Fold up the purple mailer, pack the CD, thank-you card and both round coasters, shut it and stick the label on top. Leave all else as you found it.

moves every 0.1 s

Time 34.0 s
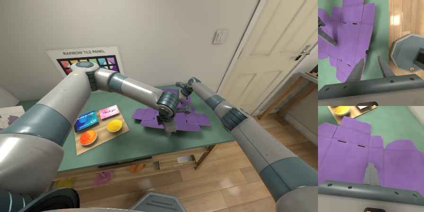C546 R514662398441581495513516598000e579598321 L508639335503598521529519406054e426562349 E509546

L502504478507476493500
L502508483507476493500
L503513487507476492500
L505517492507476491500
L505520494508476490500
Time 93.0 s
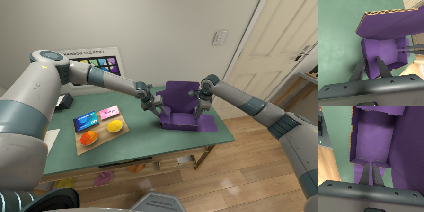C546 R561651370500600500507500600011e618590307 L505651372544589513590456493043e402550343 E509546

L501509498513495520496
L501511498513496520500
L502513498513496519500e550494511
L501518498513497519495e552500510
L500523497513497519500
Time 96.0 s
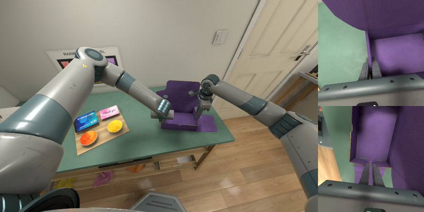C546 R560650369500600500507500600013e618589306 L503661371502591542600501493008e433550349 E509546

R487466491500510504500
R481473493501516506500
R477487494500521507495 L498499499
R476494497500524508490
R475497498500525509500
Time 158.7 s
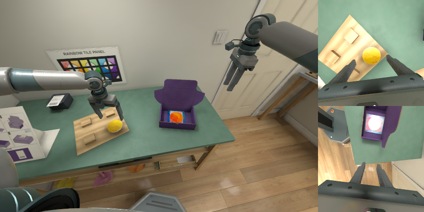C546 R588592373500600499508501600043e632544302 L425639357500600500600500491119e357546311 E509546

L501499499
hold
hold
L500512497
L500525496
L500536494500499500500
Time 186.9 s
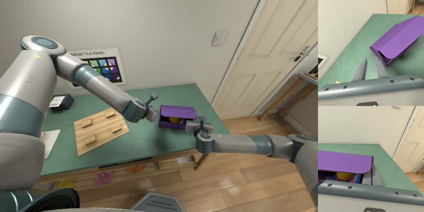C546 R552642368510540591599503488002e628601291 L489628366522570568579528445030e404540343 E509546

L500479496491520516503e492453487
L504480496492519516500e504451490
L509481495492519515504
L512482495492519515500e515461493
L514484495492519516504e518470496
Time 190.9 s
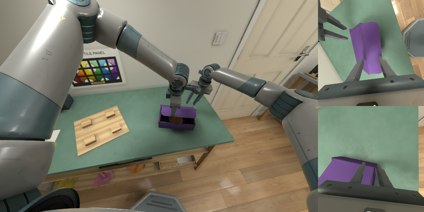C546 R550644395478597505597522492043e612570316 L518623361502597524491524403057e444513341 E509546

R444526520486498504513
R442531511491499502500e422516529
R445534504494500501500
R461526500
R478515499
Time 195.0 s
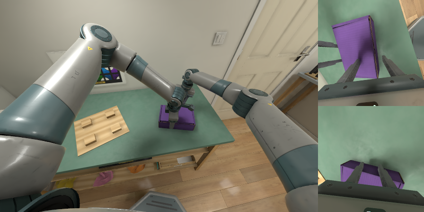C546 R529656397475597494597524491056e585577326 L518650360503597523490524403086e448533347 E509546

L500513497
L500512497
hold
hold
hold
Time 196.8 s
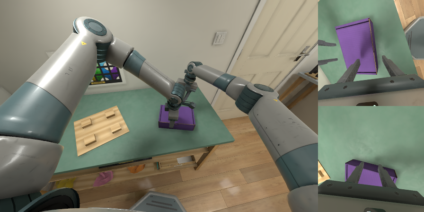C546 R532645399475597494597524492056e587571326 L516643358503597523490523403086e445528346 E509546

R515487487501488499500 L440486510502498500500e440493497
R512491489502486498500 L432490513502497500500e428505497
R509494490502485498500 L429491513503497500500e425509494
R508494490502485498500 L428491513503497501497e422515490
R509495490502485499500 L428492513503497501500e424513485
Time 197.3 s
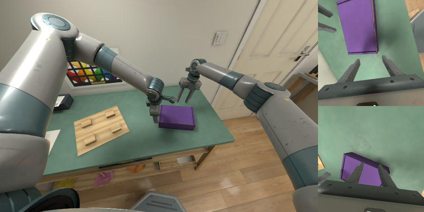C546 R538641395478597493597522510056e593569325 L491638363502596526493526404085e418527344 E509546

R509495490502485499500 L429492513503497501500e425510480
R509495491502485499500 L430491513503497501500e425515476
R509495491502485498497 L430491513503497501500
R509495491502486498500 L429492513503497501500
R509494491502486498500e505494499 L429492513503497500500e432518464
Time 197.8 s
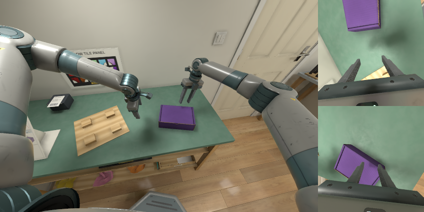C546 R541639392482598492593520530053e597568324 L463635368500595530497530405083e388532334 E509546

R509494490502485499500e506494498 L429491513503497500500e434519460
R509494490502485499500 L429491513503497500497e440516458
R509495490502485499500 L429491513504497501500e448510458
R510495491502485499500 L430491513504497501500e451511456
R510495491502485499500 L430491513504497501500e454515455
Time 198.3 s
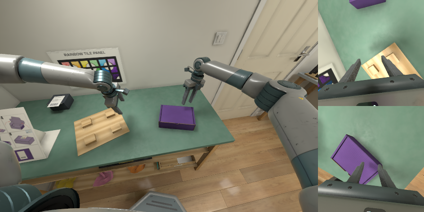C546 R545638389485599491585517549053e601566323 L435632374499594534501534406080e364537317 E509546

R510495491502485498500 L430491513503497501500e458513455
R509495491503486498500 L430491513503497501500e463511456
R509495491503486498500 L430491513503497501500e468510458
R510495491502486499500 L430491513504497500500e470515457
R510495491502485499497 L430491513504497500497e474517460
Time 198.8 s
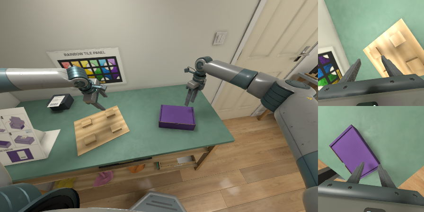C546 R548636386489599492574513566053e605564321 L407628380498593538504538408080e349542298 E509546

R509495491502485499500 L430491513504497500500e477517462
R509495491502485499500 L429490513503497501500
R510495490502485499500 L429491512503497501500
R510495490502485498500 L430491512503497501500
R510495491502485498500 L430491513504497501500
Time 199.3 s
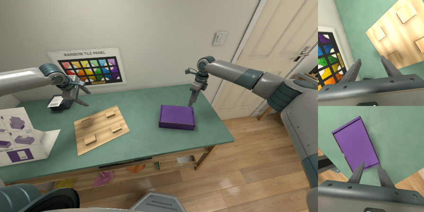C546 R551635383492599493561510579050e609563319 L382626385496591541507541409077e341548284 E509546

R510495491502485498500 L430491513504497501497
R510495491502486499500 L429491513504497501500
R509495491502486499497 L429492512504497501500
R509495491503485499497 L429496510504497500500
R509495491503485499500 L429499508504497501500
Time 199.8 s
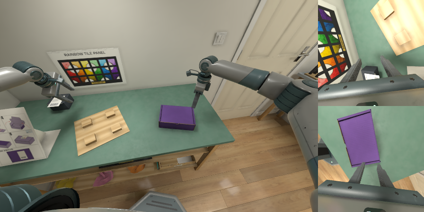C546 R555633380496600495542506590047e613562317 L351623391495589545510546412074e338551277 E509546

R510495491502485499500 L429504506504497501500
R509495491502485499500 L429507504503497501500e501501500
R510495491502485498500 L429512501503497501500e502501504
R510495490502485498500 L431516499503497501500e504501508
R513493488502486498500 L432522496e505503512
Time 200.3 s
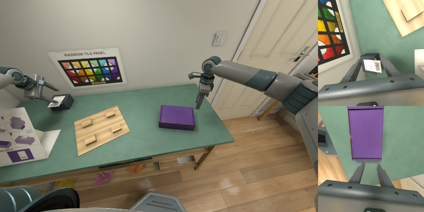C546 R559632377498600498525503597047e617561315 L326627393493587548513549414074e338553276 E509546

R515492486502486499500 L436523495e506504516
R513493488 L454517495
R508496492501494500500 L474508497
hold
hold
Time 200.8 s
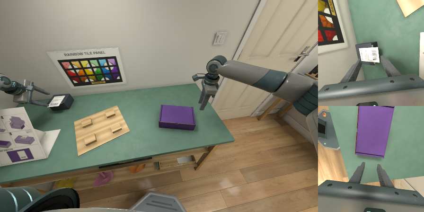C546 R563629373500600500510500599047e622559311 L306634391492587549514550415074e339553280 E509546

hold
hold
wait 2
L502498498
R501499498 L503498497
hold
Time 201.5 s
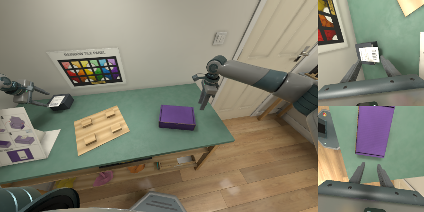C546 R563629373500600500510500599047e622559311 L306634391492587549514550415074e339553279 E509546

L503497498
hold
hold
hold
L501510499
L501521500499501499480
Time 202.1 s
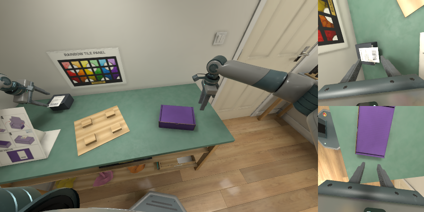C546 R563629373500600500510500599047e622559311 L307634391492587549514550415074e339553279 E509546

L501528501
L501529502499501500479
L501525502
L501521502500500500494
L501517502500500500500
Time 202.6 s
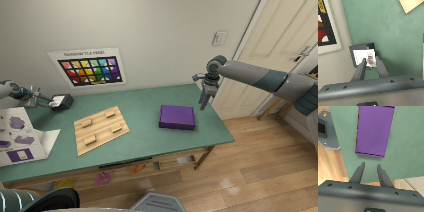C546 R563629373500600500510500599047e622559311 L307645392493587548514549414035e341556285 E509546

L501513503500500500495
L500506503
L501499502500500500492
L501493500
L500490501500500500490
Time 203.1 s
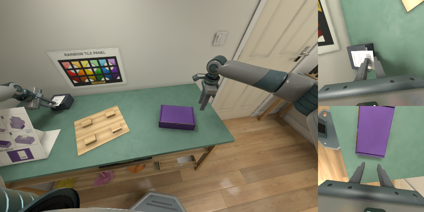C546 R563629373500600500510500599047e622559311 L306648393493587548514549414022e342558287 E509546

L501492499
L501495499500500500492
L501495499500500500486
L501500497
L502504495498500500500
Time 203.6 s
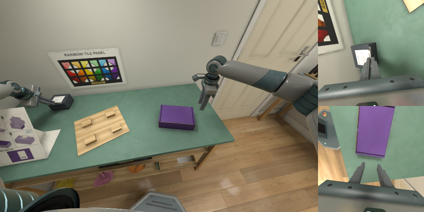C546 R563629373500600500510500599047e621559312 L306644394493586550514551415004e341557287 E509546

hold
hold
hold
hold
L502496496
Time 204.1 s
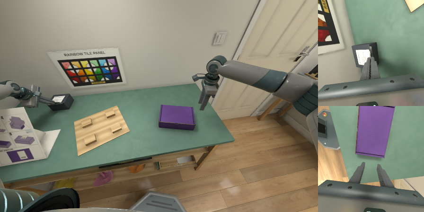C546 R563629373500600500510500599047e622559311 L306644395492585551513552416002e341557285 E509546

L501486500e504493512
L501476503
L500467508
L501461511
L504458513
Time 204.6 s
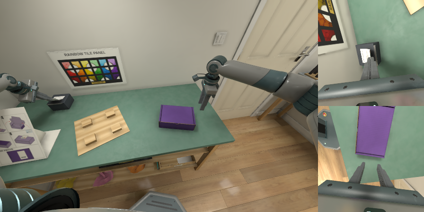C546 R563629373500600500510500599047e622559311 L306636397493587548514549414000e342554288 E509546

L514453514
L528451514
L545457509
L558467504e497485491
L568479498501500500500
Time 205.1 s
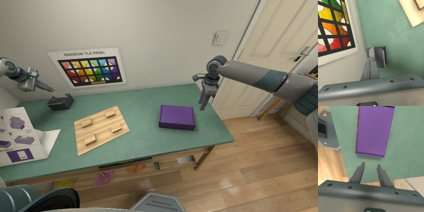C546 R563629373500600500510500599047e622559311 L317620402493587548514549414000e342548286 E509546

L572487495502501500500
L574493492504502500500
L575496491505503500500
L575498490506503499500
L575499488506503499500
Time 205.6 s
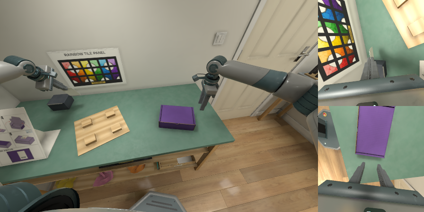C546 R563629373500600500510500599047e622559311 L343617400492585552512552416000e339548280 E509546

L575501487507503499500
L575502486507503499500e501499501
L575503486507503499500e503496507
L575503486507504499500
L575504486506504500500
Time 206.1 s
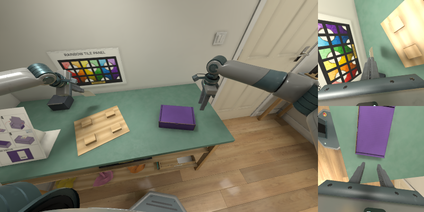C546 R563629373500600500510500599047e622559311 L372618396495580560509560420000e339548280 E509546

L575504486506504500500
L575504486506503500500
L574504486507503499500
L574504486507503499500e519495538
L574504486507503499500e525495544
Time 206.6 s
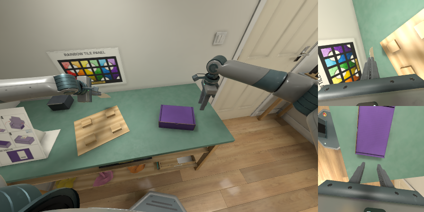C546 R563629373500600500510500599047e622559311 L400619391497574567506567426000e344547290 E509546

Re498499501 L575504486507503500500
L575504486506503500500e533499552
Re498498501 L575503486506504499500e539502553
L574504485506504499500
L574503486507504499500
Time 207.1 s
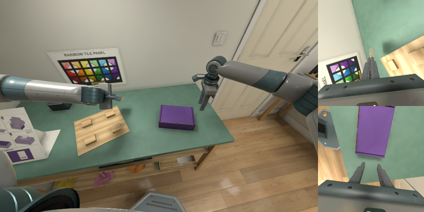C546 R563630373500600500510500599047e621559311 L429622386500568573503573432000e356547310 E509546

L574503486507503500500
L574504486507503500500e565512557
L575504486507503500500
L574504486507503500500
L574504485507503500500
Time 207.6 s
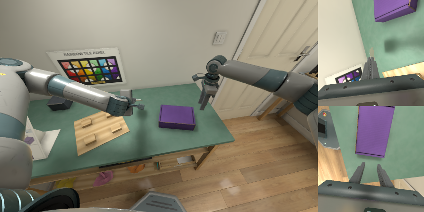C546 R562629373500600500510500599047e621558311 L458623381503561579500579439000e380551332 E509546

L574504485507503500500e578522540
L574504485507503500500e581521535
L573504486507503500500e582519529
L573504486507503500500e581520523
L573504486507503500500e581521517
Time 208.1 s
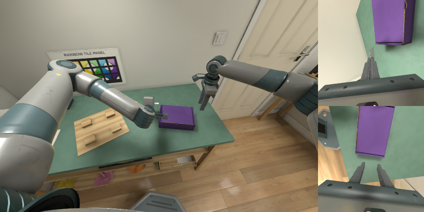C546 R562629373500600500510500599047e621558311 L490626376506553585498585447000e411560346 E509546

L573504485507503500500e580523511
L573504485507503500500e579522506
L573504485506502499500e578520501
L573504486504502499500e574517497
L569503486e569515493
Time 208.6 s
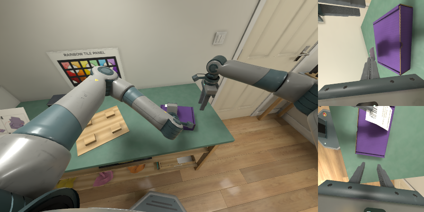C546 R562629373500600500510500599047e621558311 L516628372509546588496589454000e443568348 E509546

L550502489
L528500493
hold
hold
hold
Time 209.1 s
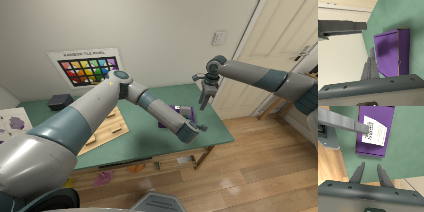C546 R562629373500600500510500599047e621558311 L531629369510545589496589455000e455570347 E509546

hold
hold
hold
L498499500
L497500500
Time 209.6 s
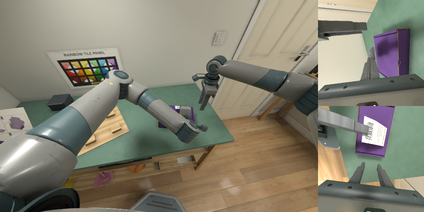C546 R562629373500600500510500599047e621558311 L531629369510545589496589455000e455570347 E509546

hold
hold
hold
R488502503 L499505502
R477506508 L499511504500499500500
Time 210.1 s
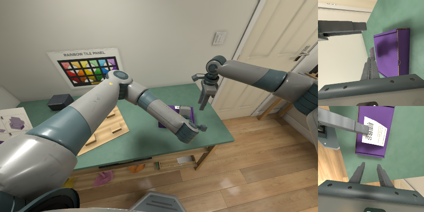C546 R561630373500600500510500599047e620558312 L531630369510545589496589455000e454571347 E509546

R466509512 L499517501
R463511513 L498519496
R461510511 L498519490
R461510508 L498519487
R460509505e468504517 L499518486
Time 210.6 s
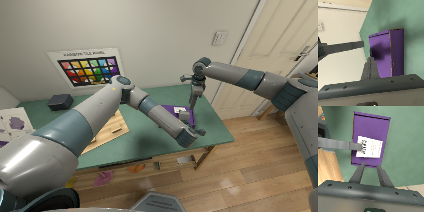C546 R548634378500600499510501599047e609561318 L531636368509545589496589455000e455576346 E509546

R460509504 L498519487
R460508503 L498520489e506514495
R461508503 L498520490e505512496
R471505502 L499514493e503509497
R483503501 L499508495
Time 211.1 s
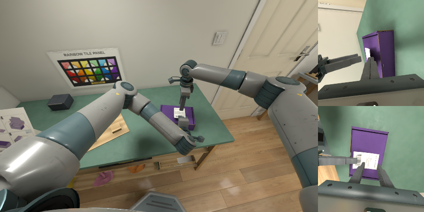C546 R533637379500600500510500599047e598563324 L531645364509545589496589455000e458582344 E509546

hold
hold
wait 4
R499499499
R498499499
hold
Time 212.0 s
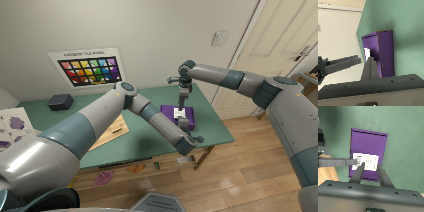C546 R532638380500600500510500599047e596563324 L531645363509545589496589455000e458582344 E509546

hold
hold
hold
R500516498
R500533497
R500540496
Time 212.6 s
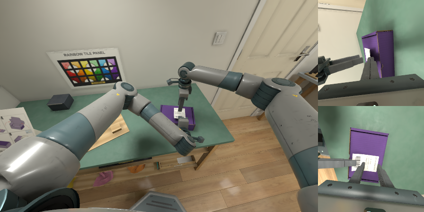C546 R532642379500600500510500599047e596566324 L531645363509545589496589455000e458583344 E509546

R499533498
R499520499 L499497500
R499509499 L500496500500500500510
L500492501501500500509
L500493498501500500507
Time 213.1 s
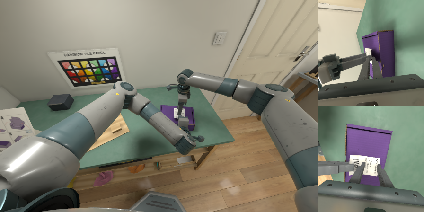C546 R532649380500600500510500599046e595570324 L531645364509546589496589455010e457582344 E509546

L498492488
R500504498 L497491476
R500493498 L496489469
R499483496 L496487469499500500500e509501498
R498482488 L495486469495500501500e505497500
